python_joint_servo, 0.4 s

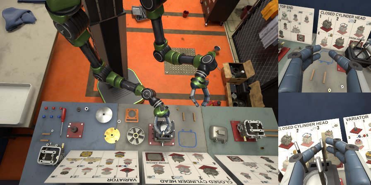R joints -32 9 95 -62 -24 150, 686 -38 216, 87 -50 1, -49 -87 -4, 5, tips 0 -11 144, 12 10 146, -12 11 146. L joints 19 16 111 71 -96 53, 656 224 261, 85 -33 -41, -37 -93 -1, 18, tips 0 18 146, 12 -17 147, -12 -17 146. Torso joints 587. Base. Camera 740 -253 1080, -34 23 -91, 48 88 4
right.servo_j([-0.552, 0.166, 1.653, -1.078, -0.425, 2.623])
right.gripper.move(0.005)
right.move_thumb(0.000, -0.011, 0.144)
right.move_index(0.012, 0.010, 0.146)
right.move_middle(-0.012, 0.011, 0.146)
left.servo_j([0.334, 0.275, 1.943, 1.242, -1.675, 0.926])
left.gripper.move(0.018)
left.move_thumb(0.000, 0.018, 0.146)
left.move_index(0.012, -0.017, 0.147)
left.move_middle(-0.012, -0.017, 0.146)
torso.move(0.587)
base.move(0.000, 0.000, 0.000)

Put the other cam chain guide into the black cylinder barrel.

right.servo_j([-0.554, 0.158, 1.610, -1.179, -0.406, 2.734])
right.gripper.move(0.000)
right.move_thumb(0.000, -0.009, 0.143)
right.move_index(0.012, 0.008, 0.144)
right.move_middle(-0.012, 0.008, 0.145)
